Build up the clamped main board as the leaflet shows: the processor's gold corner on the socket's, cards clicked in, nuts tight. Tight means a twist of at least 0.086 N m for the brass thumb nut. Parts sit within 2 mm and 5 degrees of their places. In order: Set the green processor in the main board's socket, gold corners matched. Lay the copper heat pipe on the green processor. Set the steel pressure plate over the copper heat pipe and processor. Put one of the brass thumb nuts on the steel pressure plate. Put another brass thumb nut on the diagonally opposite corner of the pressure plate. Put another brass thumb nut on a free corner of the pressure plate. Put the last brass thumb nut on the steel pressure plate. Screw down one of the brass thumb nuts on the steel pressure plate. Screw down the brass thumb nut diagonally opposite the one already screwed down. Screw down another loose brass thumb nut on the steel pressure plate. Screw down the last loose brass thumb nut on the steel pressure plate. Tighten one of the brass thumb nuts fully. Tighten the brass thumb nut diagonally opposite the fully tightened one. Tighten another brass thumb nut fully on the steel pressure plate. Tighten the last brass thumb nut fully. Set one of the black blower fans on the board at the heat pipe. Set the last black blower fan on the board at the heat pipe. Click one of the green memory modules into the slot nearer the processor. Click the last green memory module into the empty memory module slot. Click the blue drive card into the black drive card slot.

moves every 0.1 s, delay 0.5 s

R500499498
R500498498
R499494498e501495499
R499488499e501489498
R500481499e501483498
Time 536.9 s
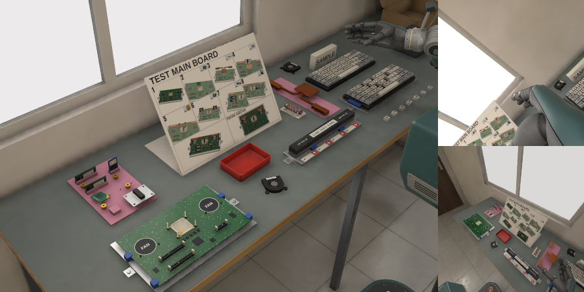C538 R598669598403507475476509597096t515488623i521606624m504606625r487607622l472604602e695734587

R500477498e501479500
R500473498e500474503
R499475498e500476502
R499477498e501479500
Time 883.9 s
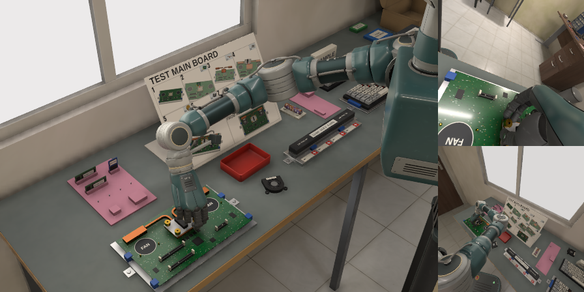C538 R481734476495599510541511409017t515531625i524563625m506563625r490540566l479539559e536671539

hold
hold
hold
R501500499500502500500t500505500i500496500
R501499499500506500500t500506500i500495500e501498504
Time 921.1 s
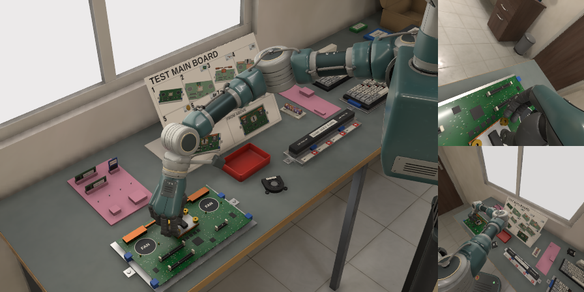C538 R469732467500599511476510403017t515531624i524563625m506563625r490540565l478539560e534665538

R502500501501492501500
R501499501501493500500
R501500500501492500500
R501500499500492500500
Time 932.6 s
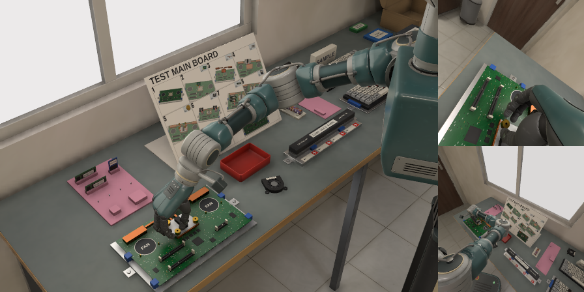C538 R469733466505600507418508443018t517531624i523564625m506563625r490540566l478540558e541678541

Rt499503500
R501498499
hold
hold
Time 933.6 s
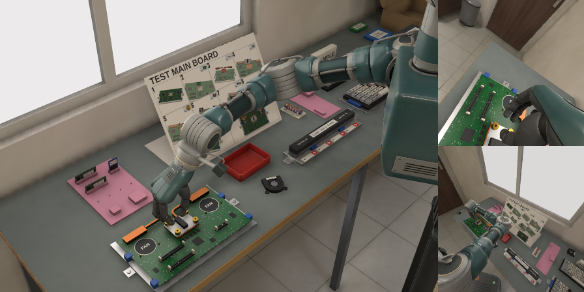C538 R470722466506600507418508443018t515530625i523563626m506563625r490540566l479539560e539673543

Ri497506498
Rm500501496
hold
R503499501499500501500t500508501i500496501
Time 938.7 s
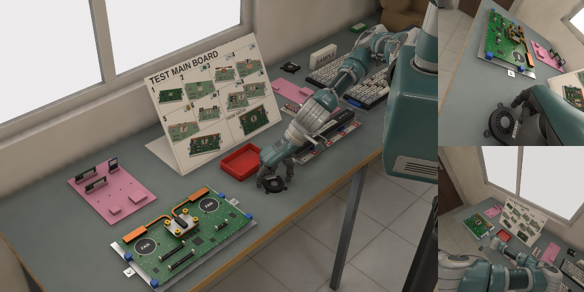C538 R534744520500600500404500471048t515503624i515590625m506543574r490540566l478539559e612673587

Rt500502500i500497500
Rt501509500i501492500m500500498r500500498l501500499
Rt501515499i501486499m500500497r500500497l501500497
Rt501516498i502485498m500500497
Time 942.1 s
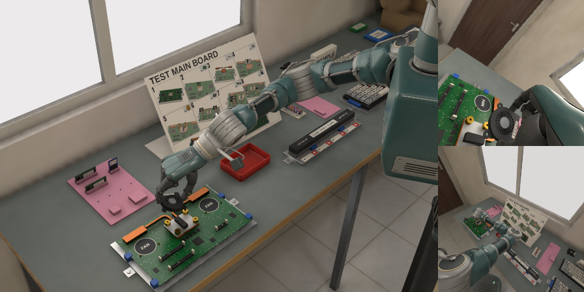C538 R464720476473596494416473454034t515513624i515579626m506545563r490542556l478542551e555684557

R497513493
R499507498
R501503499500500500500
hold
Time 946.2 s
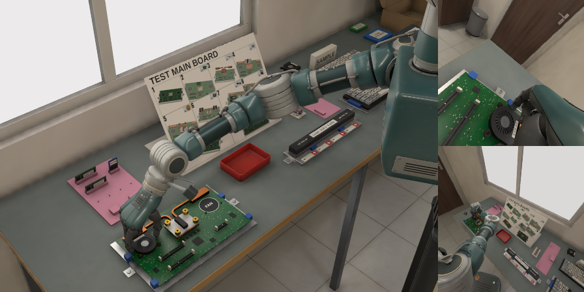C538 R449737461497600502427499431041t516508624i515583625m506544573r490540563l479539558e534674525

R500478498i500505500
R501473499i501497500
R501475500i501496500
R502482500i500496500
R502491499i500498500
R501496499
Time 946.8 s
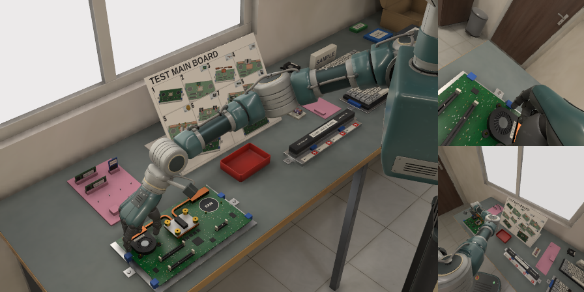C538 R449735461497600502427499431044t516508624i514589625m506544574r490540565l478539559e534673525

hold
hold
hold
B495496498
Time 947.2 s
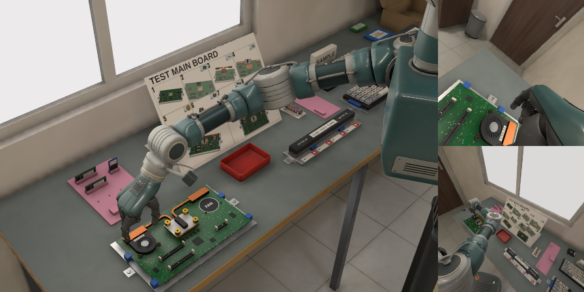C538 R449726461497600502427499431042t516508624i515586625m506544574r490540565l478539559e533670528

B485488495
B474479491
R505497502 B464471487
B457466484
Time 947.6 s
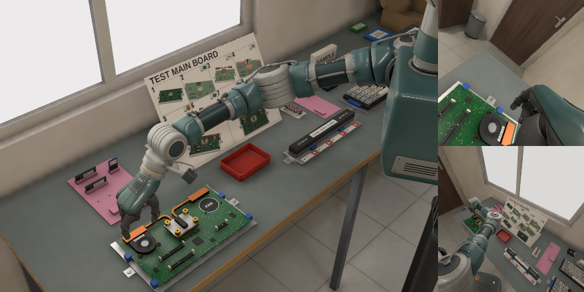C538 R449725461497600502427499431042t516508624i515586625m506544574r490540565l478539559e532669528

B451462483
B449460483
B449460483
B452462483
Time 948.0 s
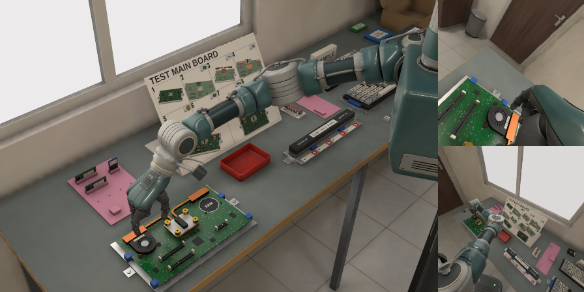C538 R457725466497600502426499433042t516508624i515586625m506544574r490540565l478539559e540669532

B457466484
B464472487
B473479490
B484487494
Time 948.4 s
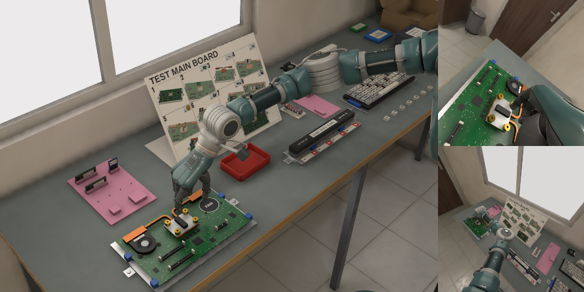C538 R482725483497600502423499436042t516508624i515586625m506544574r490540565l478539559e566669544

B494494497
B501491498
B505479494
B506464490
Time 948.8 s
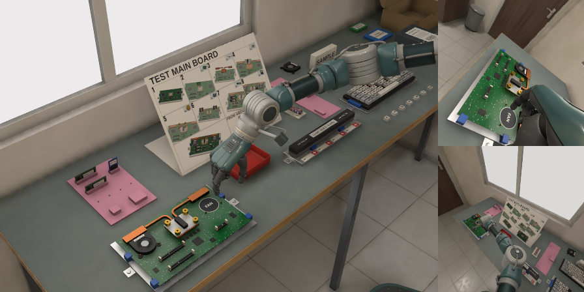C538 R504725497497600502420499440042t516508624i515586625m506544574r490540565l478539559e592669554

B507454486
B506450485
B506454486
B505464489
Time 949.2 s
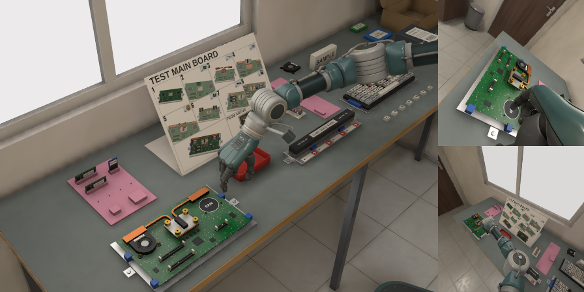C538 R507725501497600503419499441042t516508624i515586625m506544574r490540565l478539559e598669557

B503478494
hold
hold
hold
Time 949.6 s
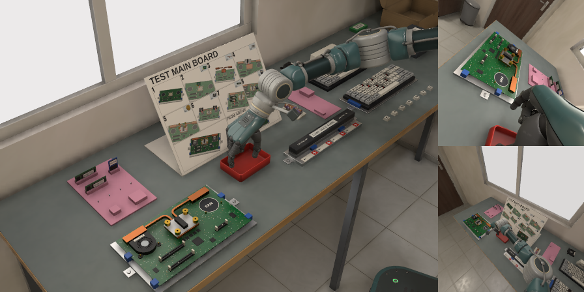C538 R514725527497600502417499444042t516508624i515586625m506544574r490540565l478539559e606669577

hold
hold
hold
hold
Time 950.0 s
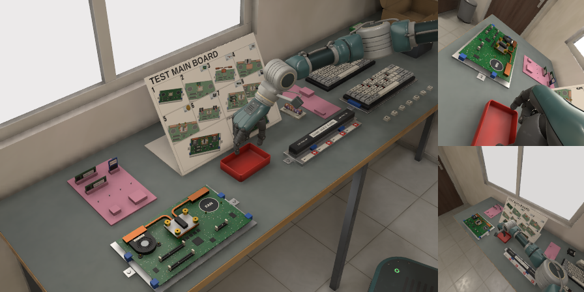C538 R517725537497600502416499445042t516508624i515586625m506544574r490540565l478539559e610669589

hold
hold
R508499504500502503500t499496500i500504500
R518498512500505506500i500505500
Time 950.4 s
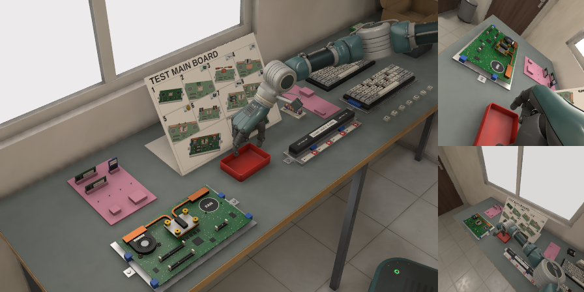C538 R516725536497600502416499445042t516508624i515586625m506544574r490540565l478539559e610669588

R531498525499509511500
R540496534498512516500t500498500
R544497543498513518500
R542497548498514518500
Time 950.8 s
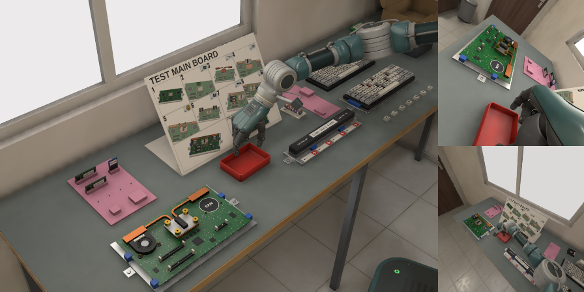C538 R516725536497600502416499445042t516508624i515586625m506544574r490540565l478539559e610669588

R537499551498515515500
R533499553498515512500
R528499556499515507500
R525500558500515503500e543499518
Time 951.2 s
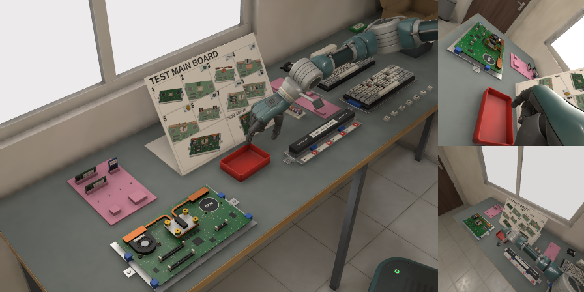C538 R529724548479598502411482457048t515504624i515590625m506544574r490540565l478539559e624674606

R522500558500515501500e537492517
R521500558500515500500
R520500558500515500500
R518500559500515500500
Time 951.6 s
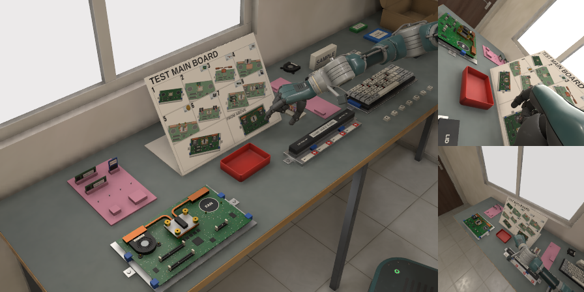C538 R543723569461592504410462477049t515503624i515590625m506544574r490540565l478539559e651685620

R517501560500515500500
R515502560500515500500e521490508
R514502560500515501500e517490507
R512501561500515501500
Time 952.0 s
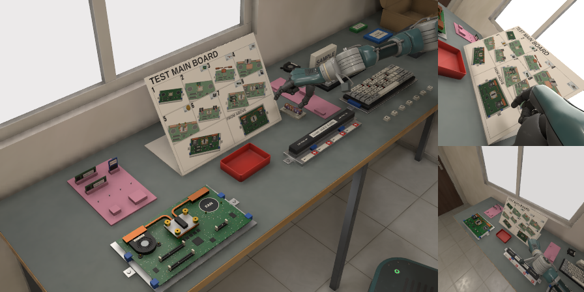C538 R552723595461591512408461497049t515503624i515590625m506544574r490540565l478539559e668683627

R511502561499515499500
R509502561498515496500
R507502561497516491500
R505503561495516487500
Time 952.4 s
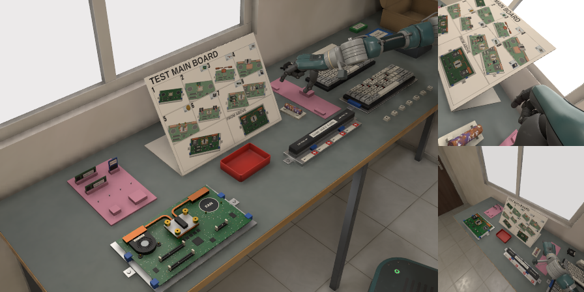C538 R559724621464591519410461518049t515503624i515590625m506544574r490540565l478539559e678680630

R503504557495515484500
R501504553495515483500e464488500
R499504547495513484500e458489497
R498504540496511487500
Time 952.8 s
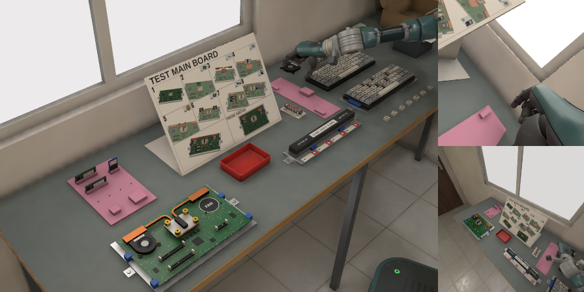C538 R563726647472593524415464538049t515503624i515590625m506544574r490540565l478539559e682677632

R499504528498508490500
R499502517499505493500
R500500508500503496500
hold
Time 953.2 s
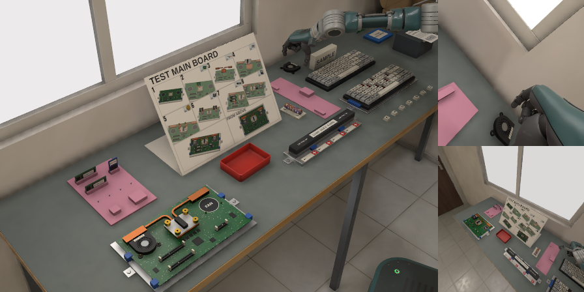C538 R565727672499598520420487558049t515503624i515590625m506544574r490540565l478539559e671672633

hold
hold
hold
hold
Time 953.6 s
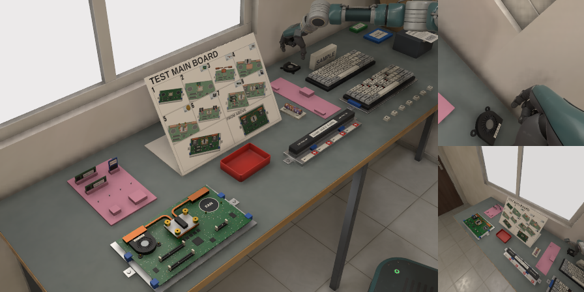C538 R565729683514598515425500566049t515503624i515590625m506544574r490540565l478539559e657669631

R500499498
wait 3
R500504498
R500511499501500501500
R500521499
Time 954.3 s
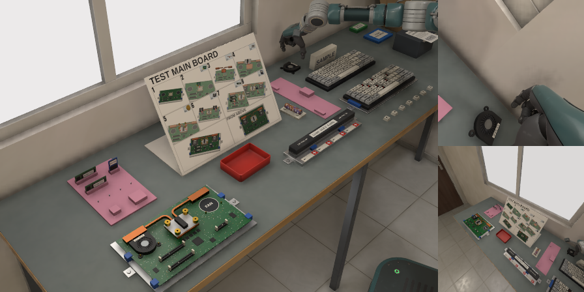C538 R565729683514598516426500567049t515503624i515590625m506544574r490540565l478539559e655669630

R501526499
R501525498500501500500
R501519499
R500512498
R501506498
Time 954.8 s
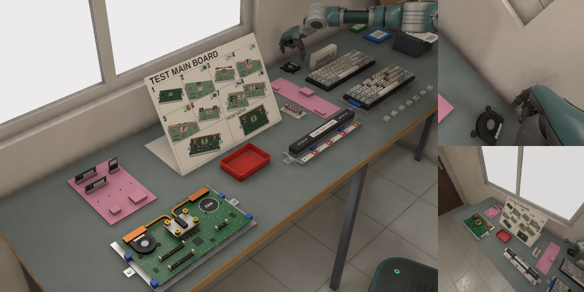C538 R565732683514598517426499567049t515503624i515590625m506544574r490540565l478539559e655670630

R501502498
hold
hold
R501499499
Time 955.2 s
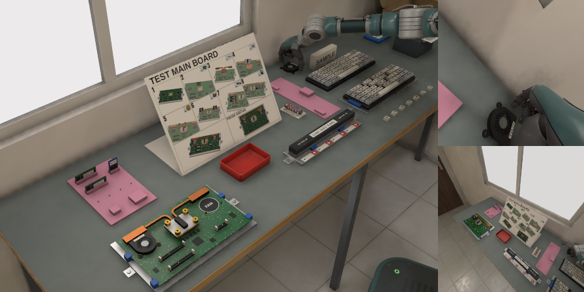C538 R565742683514598516426499568049t515503624i515590625m506544574r490540565l478539559e652674627

R501498498
hold
hold
hold
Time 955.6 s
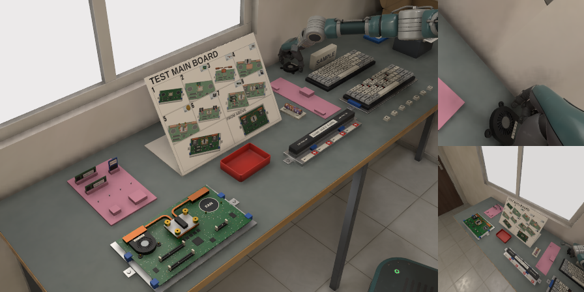C538 R564743683514598516426499568048t515503624i515590625m506544574r490540565l478539559e651674626

hold
hold
hold
R501498499
hold
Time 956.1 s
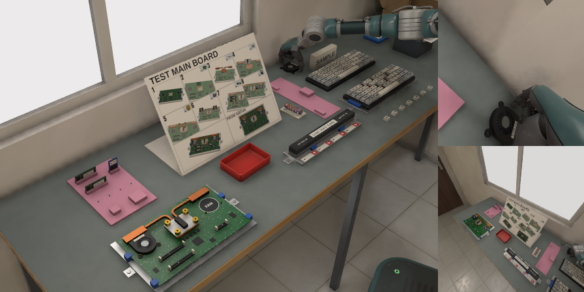C538 R565743683514598516426499568049t515503624i515590625m506544574r490540565l478539559e652674626

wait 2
Rt500506500i500495500
hold
Ri500495500
Rt500505500i500495500
Rt500505500i500495500
Ri500495500
Rt500503500i500495500
Rt500501500i500498500
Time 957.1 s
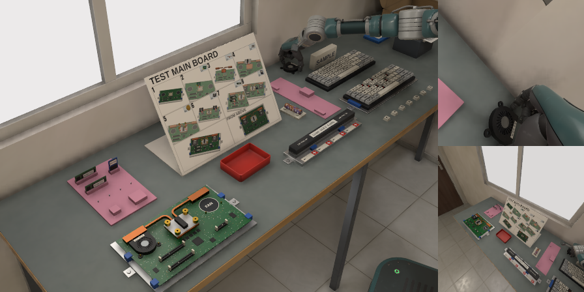C538 R565742683514598516426499568042t515508624i515586625m506544574r490540565l478539559e652674627

Rt501507500i501492500m500500499r500501499l501500499
Rt501514499i501487499m500500497r500500497l501500497
Rt501516498i501485498
Rt501518497i501484497m500500497r500500497
Ri502483497m500500497r500500497l500500498
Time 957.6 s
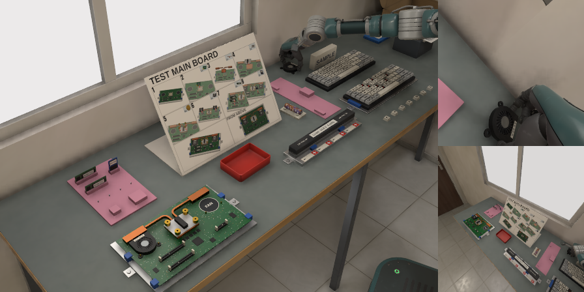C538 R565742683514598516426499568035t515512624i515580625m506544574r490540565l478539559e652674627

Rt501517498m500500497l500500498
Rm500500497r500500497l500501498
R501496498
R501493498m500500497r500501497l500501498
R501487498
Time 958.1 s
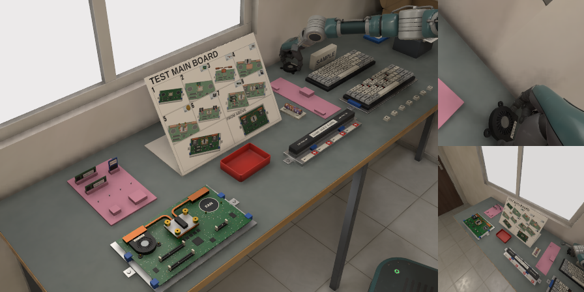C538 R565742683514598516426499568033t515514624i515579625m506544570r490540562l479539556e652674627

R501480499m500500497l500501498
R501471499m500501498r499501499l500501498
R500465498
R500465498e504485508
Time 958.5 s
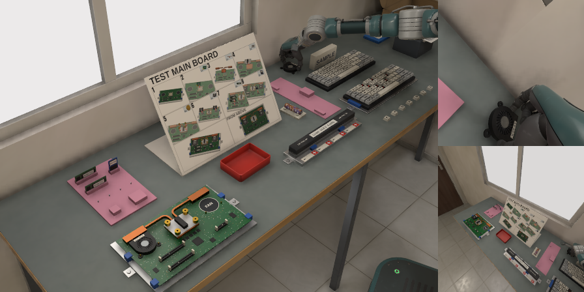C538 R565742683514598516426499568033t515513624i515579625m506544567r490540559l479540554e652674627

R501472499m500501499r500502499
R501482499
hold
R500497498
